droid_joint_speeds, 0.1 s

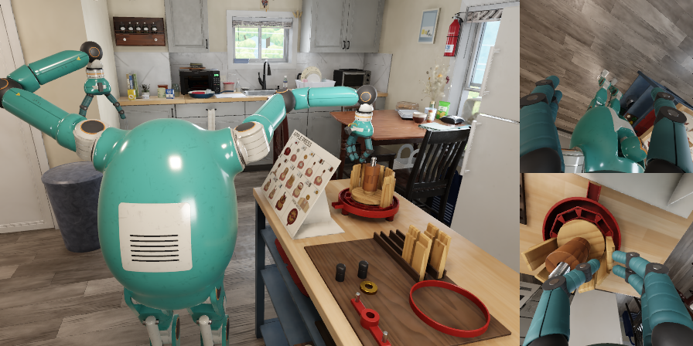R joints 110 41 97 92 78 96 36, 261 -643 202, 2 0 -100, 83 55 2, 17, tips 0 -18 145, 12 16 147, -12 16 146. L joints 123 98 -73 115 -55 110 0, 323 324 339, 0 0 -100, 64 -77 0, 126, tips 0 75 145, 12 -74 147, -12 -74 147. Torso joints 468. Base. Camera -942 -246 605, 93 -2 -36, -2 -100 1

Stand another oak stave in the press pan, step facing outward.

[0.10, 0.06, -0.12, 0.20, -0.13, 0.01, -0.52, 0.82, 0.000, 0.000, 0.000, 0.000, 0.000, 0.000, 0.000, 0.000, 0.000, 0.00, 0.00, 0.00, 0.00, 0.00, 0.00, 0.00, 0.00, 0.000, 0.000, 0.000, 0.000, 0.000, 0.000, 0.000, 0.000, 0.000, 0.000, 0.000, 0.000, 0.00]
